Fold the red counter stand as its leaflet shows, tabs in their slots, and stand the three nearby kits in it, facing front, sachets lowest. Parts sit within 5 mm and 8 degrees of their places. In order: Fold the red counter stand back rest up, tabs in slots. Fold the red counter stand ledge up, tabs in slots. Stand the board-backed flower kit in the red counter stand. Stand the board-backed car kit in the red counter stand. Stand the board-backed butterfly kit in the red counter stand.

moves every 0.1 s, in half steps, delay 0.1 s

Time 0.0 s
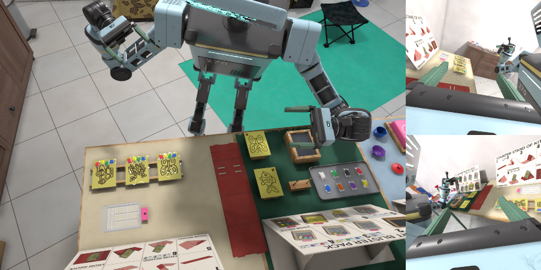C559 R453667433570516431429521433110e419734481 L577674367400506500499484599110e655723418

hold
R500494500e498492514 L500492500e510488503
R501480502e493476535 L501478502e519464506
R500466503e493460545 L501464502e524446510
R498462501e495456541 L500462500e521442509
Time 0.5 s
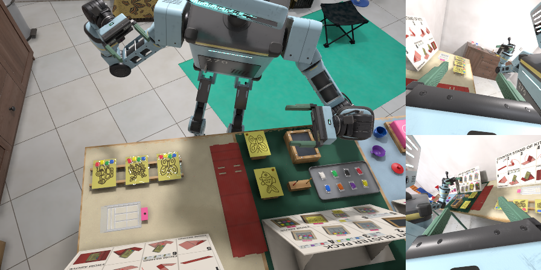C559 R453664434570516431429521433110e418732484 L577670367400506500499484599110e657720418

R499472498e499466533 L499476498e517454510
R500488497e497482527 Le513474508
Re499494516
hold
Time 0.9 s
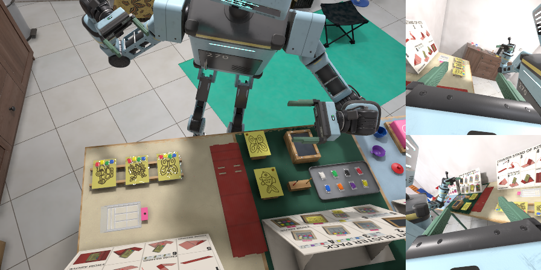C559 R453659434570516431429522433110e417724492 L577666367400506500499484599110e661710420

hold
hold
R500500500 B502498499
B508491497
B515483494
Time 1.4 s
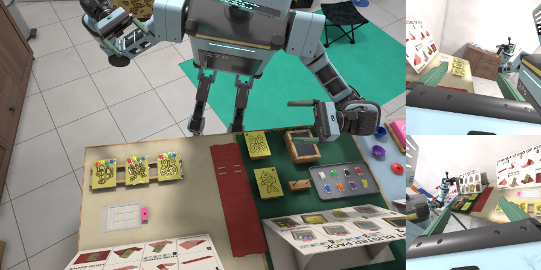C559 R452659434570516431429521433110e417724492 L577666366400506500499484599110e660710420

B521477492
B522475491
B518479493
B511488495
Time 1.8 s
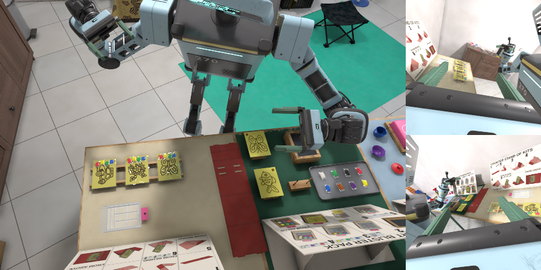C559 R438660428568516429427522435110e404724488 L560666357400507503502484599110e646710409

hold
hold
hold
hold
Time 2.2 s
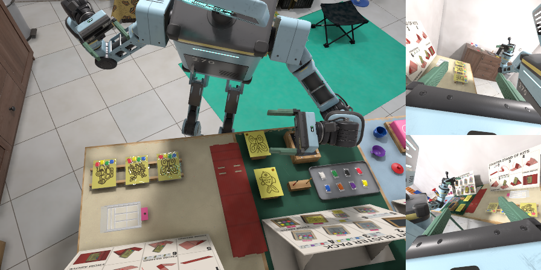C559 R438659428568516429427521435110e403724488 L560666357400506503502484599110e644710408

hold
hold
hold
hold
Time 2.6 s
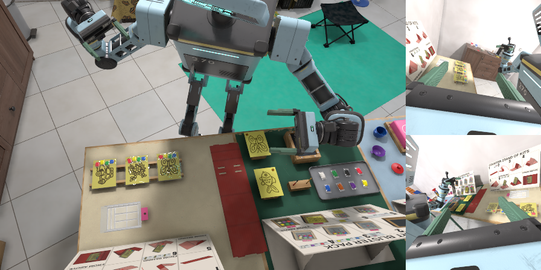C559 R437659428568516429427521435110e404724488 L560666357400506503502484599110e645710408

hold
R520492476503486498470 L486516508503500488470
R541484451505470494500 L475532516505498476500
R550484439506464495500 L468536518507498473500
R554490438504464499500 L470536517507498473500
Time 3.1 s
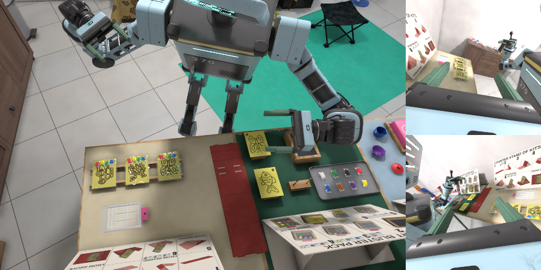C559 R442657423576516437435524428089e400720485 L557669359401515503500482598096e646708408

R566506437499468506500 L471538518504498472500
R574524439497472512500 L473540517504498472500
R578540444494476519500e482462449 L475544516504498472500
R577552446492480526500e491470440 L476546515503500470500
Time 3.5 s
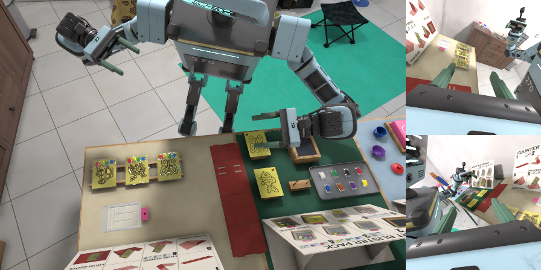C559 R458660408589521461456522413080e392707473 L549679363407537503494477597080e647701404

R578558451488484528500 L478550511502502472500
R578562454488486528500 L479556508502502472500
R576566455490486527500 L483562507500502473500
R574568456490486527500 L486564505499504471500
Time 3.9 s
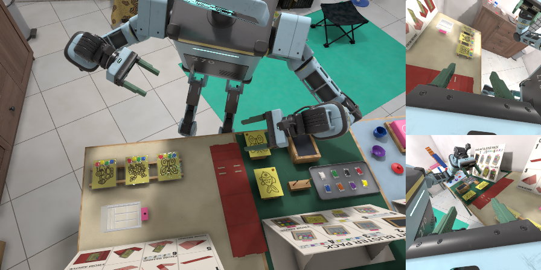C559 R475672398588537470465507406080e394704458 L544690365417556505490477597080e643700400

R573572457490484527500 L488568501499504471500
R568574458492482526500 L490566500496504471500
R566576457495482524500 L493564500494504472500
R564578459498480521500 L494558499494504472500
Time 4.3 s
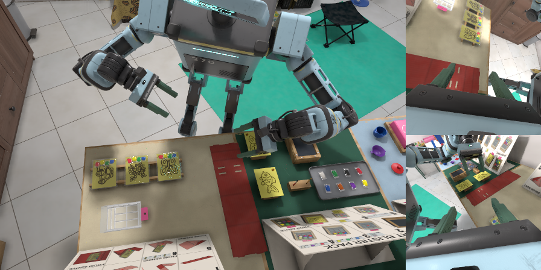C559 R488686390584549477476496403080e400707445 L542703366430571506489480597080e640700397

R559580459500478520500 L498554497494502472500
R557584459501478519500 L499552496494500472500
R553586461503478518500 L502548496494500472500
R550584464505476516500 L503542498493498473500
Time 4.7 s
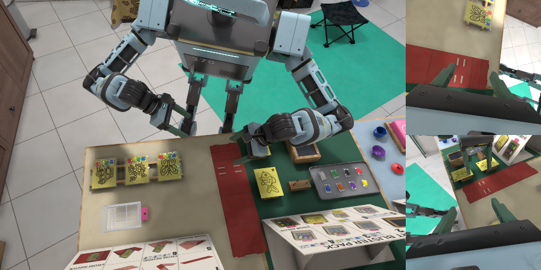C559 R502703381579561490493494400080e412711432 L541716365446584504487487598080e634701393

R547582466506476515500 L505540496493498473500
R544578466505478514500 L505538496493498473500
R536566471505482511500 L505538496493498473500
R526548478504486509500 L505534496492498476500
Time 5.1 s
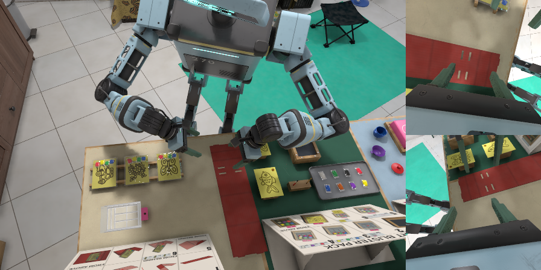C559 R512721374572569507511498401080e425713422 L542725364465594499484494598080e629701389

R513524488 L503518498494500485500
R505508496 L501506502498500494500
hold
L500500500
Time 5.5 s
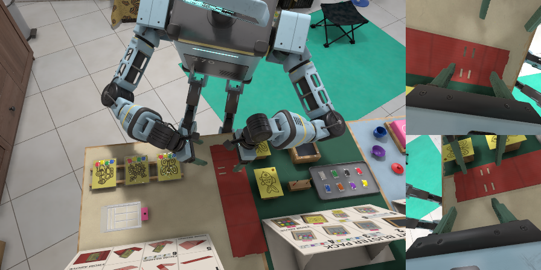C559 R516727371569572513518500402080e430712419 L542730364476597496483500598080e626701387

hold
hold
hold
L490526497500500500476
L484550495500498500500
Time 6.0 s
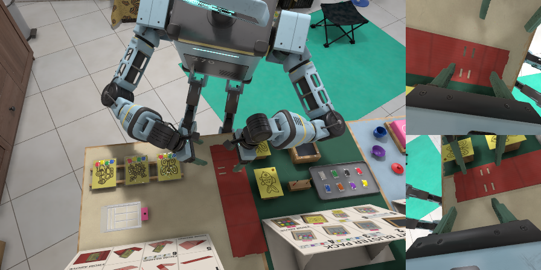C559 R516727371569572512517500402080e430712419 L542730364476597496482500598080e626701387

L488552497
L493538497
L497526500
L498518504
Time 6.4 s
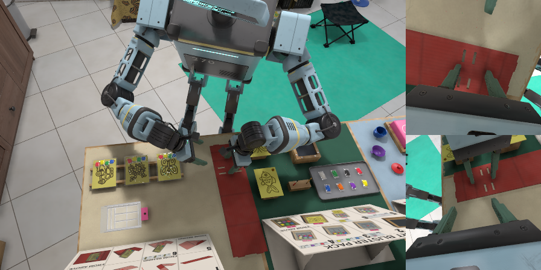C559 R516727371569572512517500402080e430713419 L540740363477597496482500598056e624705388

L497510512
L494510526
L492510547
L490510564
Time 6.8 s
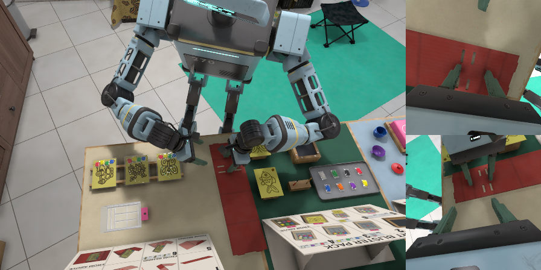C559 R516727371569572512517500402080e430712419 L539741366476597495481500598055e624706389

L489510567
L489510560
L492510547
L494508539
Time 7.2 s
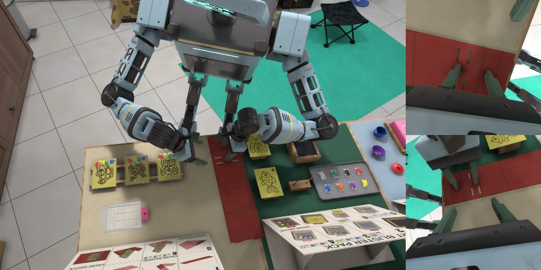C559 R516727371569572512517500402080e430713419 L537741379476597495481500598055e623709390

L496498522
L500484500
L508466460
L513458426496500498500
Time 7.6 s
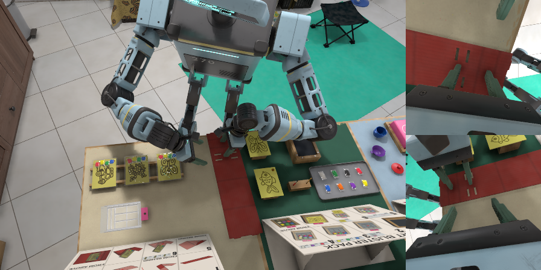C559 R516727371569572512517500402080e430713419 L536738380476597496482500598056e623709390

L516466407494498495500
L517478401491498491500
L518484398489500488500
L518488398487500489500
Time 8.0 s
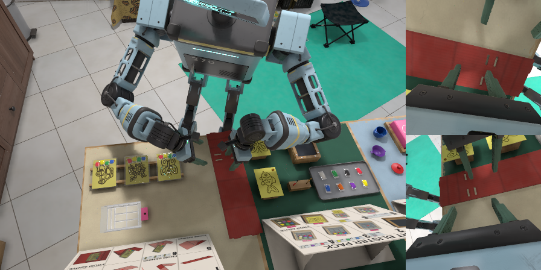C559 R516727371569572512517500402080e430712419 L541731357482598490481507598056e621701385

L518488398487498489500
L519488397487498489500
L518488395487498489500
R504500502 L518488395486498488500
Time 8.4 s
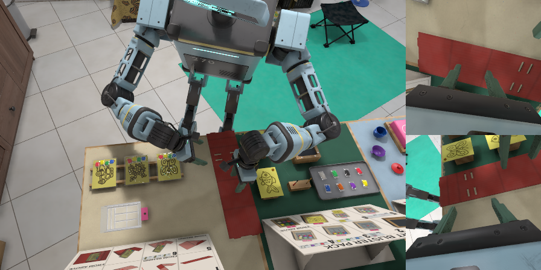C559 R516727371569572512517500402080e430712419 L544729338489598482481515597056e618696381

R534502510 L517488397486498488500
R566504519500498500500 L518488398487498489500
R568504520 L517488411487500492500
R552504517 L514490428490500493500
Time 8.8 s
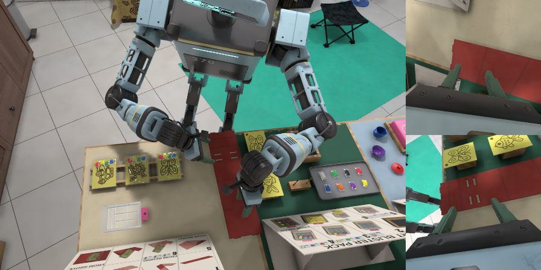C559 R525728374568572513518500402080e434713417 L548726316498597474482525595056e610690377

R527502510 L507494458494500495500
hold
L499500498
hold
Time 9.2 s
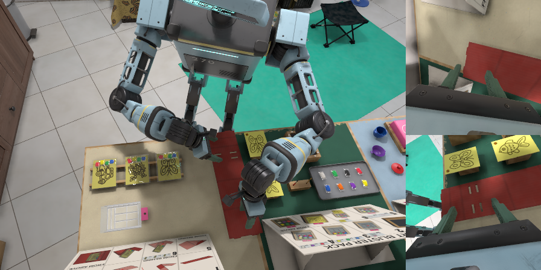C559 R530728375568572513518500402080e438714416 L550725308500596471483529594056e606687375

hold
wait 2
R500514500 L508516460497500500500
R497528500 L514532421494498499500
R497530500500498500500 L514536411494498499500
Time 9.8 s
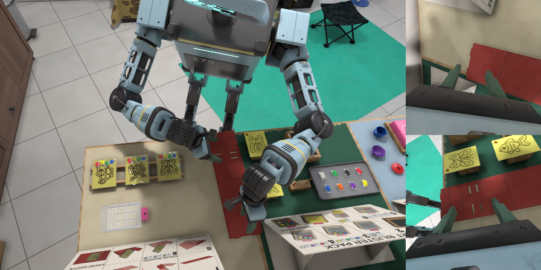C559 R530731375569572513518500402080e438715417 L551729300501595469482531593056e602687374

R497524500 L513532419493500500500
R498520501 L511530440494500499500
R498518501 L507532463496500498500
R500516500 L500528483
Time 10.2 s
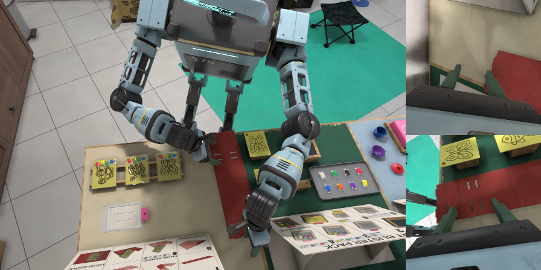C559 R530735375569572513519500402080e438717418 L554735288502594467482533593056e593686373

R500514500 L497522500
R500510500 L497514517498500501500
R497510500 L496506525
R498518501 L498506521
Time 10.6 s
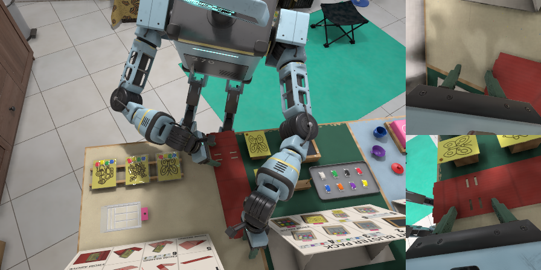C559 R530738375569572513519500402080e438718419 L553739289501594465482535592055e592687373

R500522500 L497506512
R500518500 L497506512
R500518500500500503500 L496504515
L495500514
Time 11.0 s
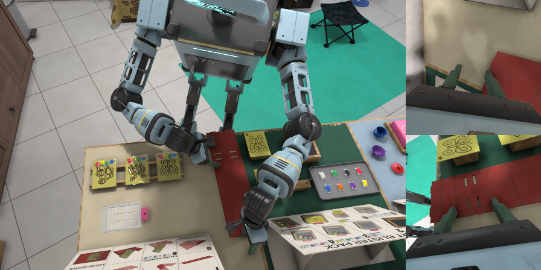C559 R530739375569571514519500402080e438718420 L553738290502593464482536592054e596689374

L494490512
L492462516
L491444519
L494470499
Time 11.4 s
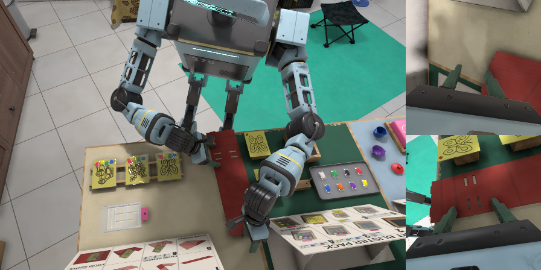C559 R530739375569571514520500402080e438718420 L553731292502593463482536591054e598686374

L500510476
L501540477
L500548493
L497534510
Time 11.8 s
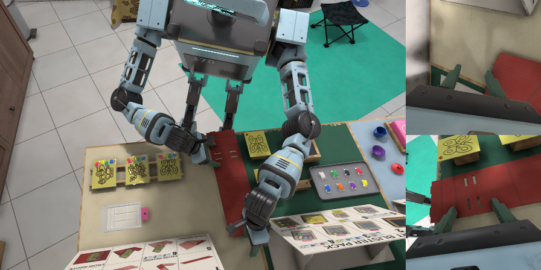C559 R530739375569571514520500402080e438718420 L553737289501594465482534592056e593687373

L497510517
L497486520506500501500
L494470522514500502500
L490456527524502505500
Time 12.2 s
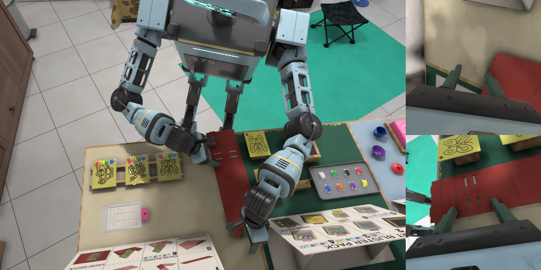C559 R530739376569571514520500402080e438718419 L553736291501594466481533592053e596688374

L488452538532502507500
L485454551535502507500
L483460559534502505500
L483474572534500505500
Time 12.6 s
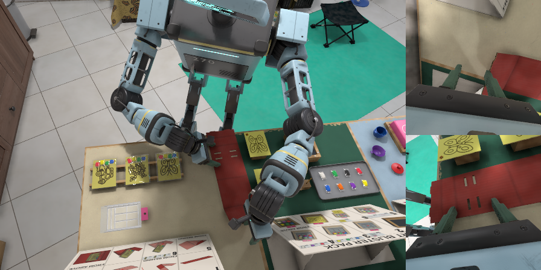C559 R530739376569571514520500402080e438718419 L552723300497599488481511597054e593680372

L481488580534500505500
L484506583534500505500
L485516578531500505500
L491536541522500504500e502516503
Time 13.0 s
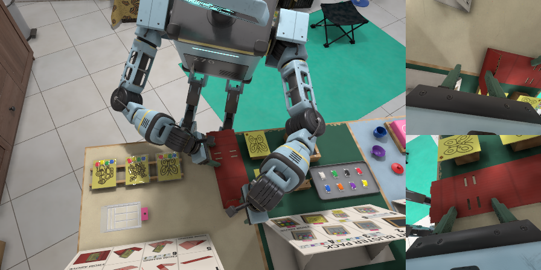C559 R530739376569571514520500402080e438718419 L548723317493599511481488597056e596683373

L500550500512500503500
L505558479508500501500
L505558479508500501500
L502542486
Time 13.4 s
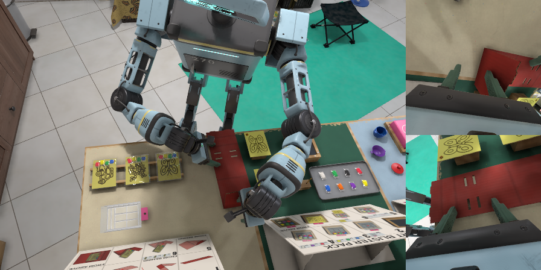C559 R530739376569571514520500402080e438718419 L548733316491598518481480596056e593684373

L500520493
L498484504494500499500
L496452515492500499500
L492428533490500503500
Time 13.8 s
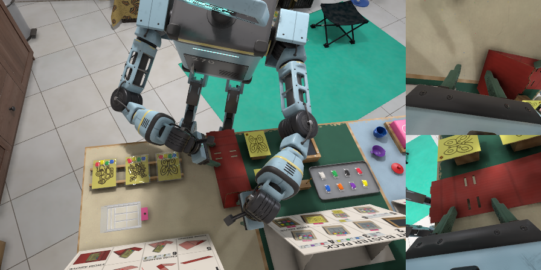C559 R530739376569571514520500402080e438719419 L548733316491598518481481596056e590685373

L489422550489500505500e574490506
L488432565488498511500e583492512
L485446575487498517500e583502519
L484462583488498521500
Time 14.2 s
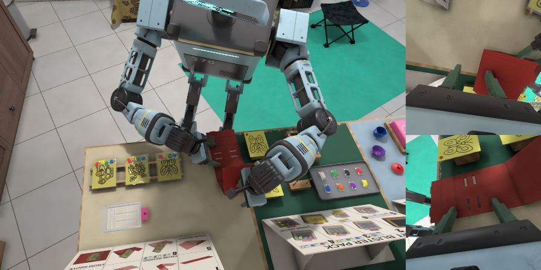C559 R530739376569571514520500402080e438718419 L545716330483598506480491598056e610683375

L482476592488500524500
L488490568493500517500
L494498529
hold
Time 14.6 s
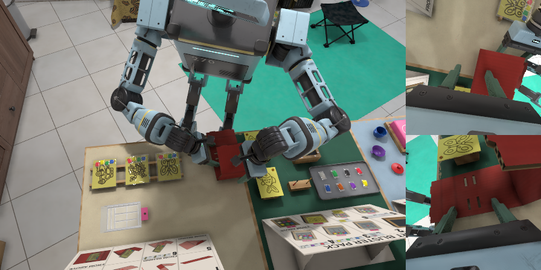C559 R530739376569571514520500402080e438718419 L543712344472596499480495598056e621687380

hold
L496506525493500507500
L492512553485498513500
L490524561482498516500
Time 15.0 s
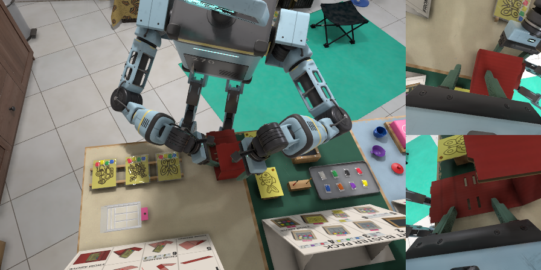C559 R530739376569571514520500402080e438718420 L542713348468595496480498598056e623688381

L492540560483500515500
L502564558485502511500
L516576550490502507500
L527562534495502504500
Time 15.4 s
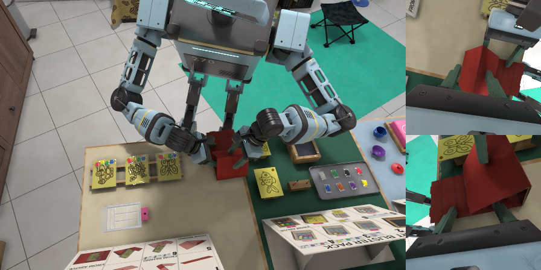C559 R530739376569571514520500402080e438718419 L541722361460590485480507598056e633695389

L528538522
L518522514
L507514510
L504508505
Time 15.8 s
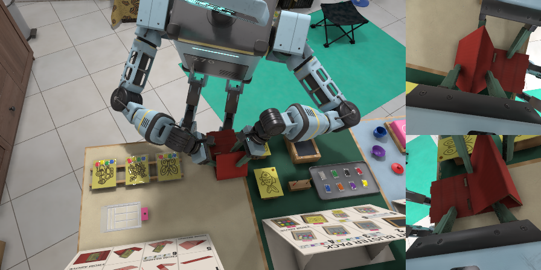C559 R530739376569571514520500402080e438718419 L545729365458589483480509598057e640698396

L502508503502500499500
hold
hold
L503504498502500499490
L503504493502500499490
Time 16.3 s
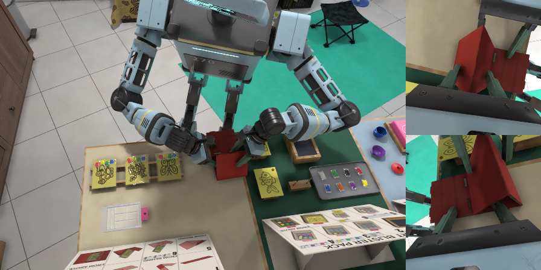C559 R530739376569571514520500402080e438718419 L545729366458589483480510598058e640698396

L503502493502498499490
L502508499502500499490
L502508499502500499490
L501510502503500498490
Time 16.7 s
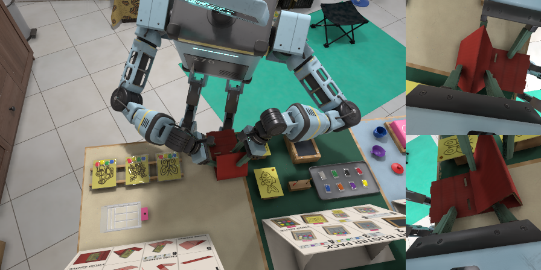C559 R530739376569571514520500402080e438718419 L546728364458589482480510597048e641697396

L500510503503500498490
L501512504502500499490
L499512506502502499490
hold
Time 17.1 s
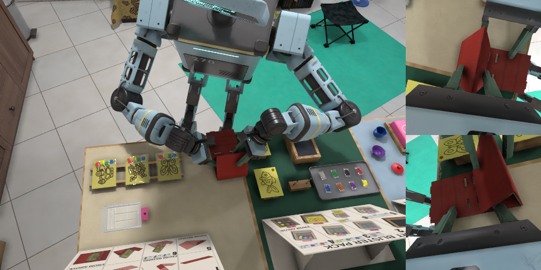C559 R530739376569571515520500402080e438718419 L546728364458589482479510597043e641697396

hold
R500506497 L500514503504502499500
R496494495500500503500
R473478490 L500518503
R450466492 L500522503
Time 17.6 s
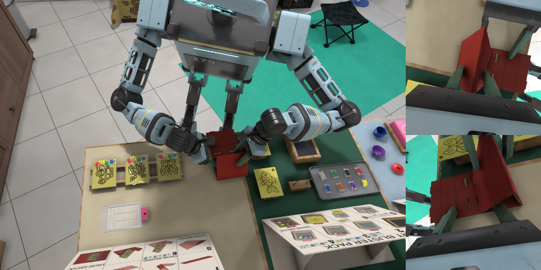C559 R529739375568572515521501402080e438718419 L546728364458589482479510597043e641697396

R451472521
R467482553498500501500
R488490568492500503500
R500494569485502506500
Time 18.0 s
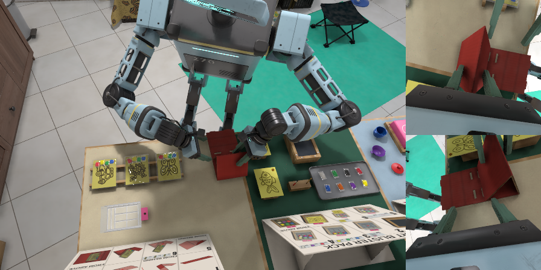C559 R520733382567573513520499402080e427717424 L546728364458589482479510597043e641697396

R513502562478502511500e485514523
R522504554473502514500
R526506546472502516500
R527506540469502515500
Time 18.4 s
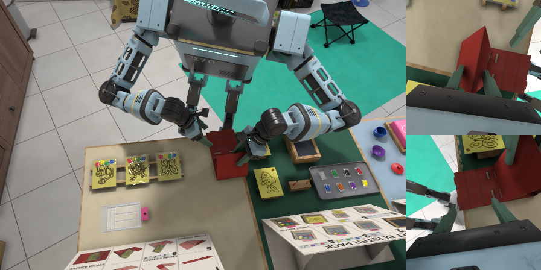C559 R522733394562578500519485403080e425719428 L546728364458589482479510597043e641697396

R526506536471502514500
R525504534473504514500
R514502519484502509500
R504500505
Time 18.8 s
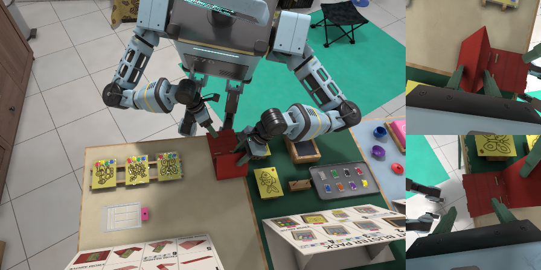C559 R527733403553582481519466408080e429721426 L546728364458589482480510597043e641697396

R500500500500500500500
hold
R502502499
R500502497
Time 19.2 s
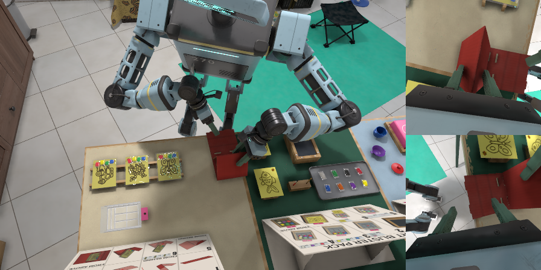C559 R528733404552582478519464409080e430721426 L546728364458589482480510597043e641697396

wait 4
R500502497
hold
hold
hold
R501514492500500500468
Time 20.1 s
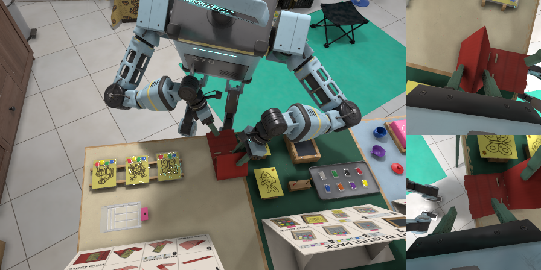C559 R528734403552582479519464409080e430721426 L546728364458589482480510597043e641697396

R501530484
R502534482
R502530482
R502516482
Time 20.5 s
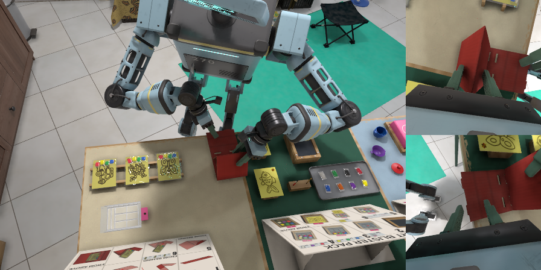C559 R529740400552582479519464409048e430723428 L546728364458589482480510597043e641697396

R503496483
R504476485
R504464482
R506458474500502500500
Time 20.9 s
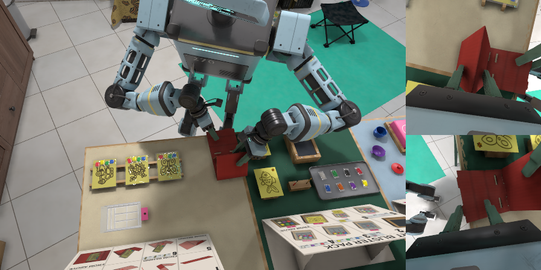C559 R529736398552583480520465408050e431720425 L546728364458589482480510597043e641697396

R507462465502502499500
R509468459504502499500
R509478454506502501500
R509484454511502502500 L500522503
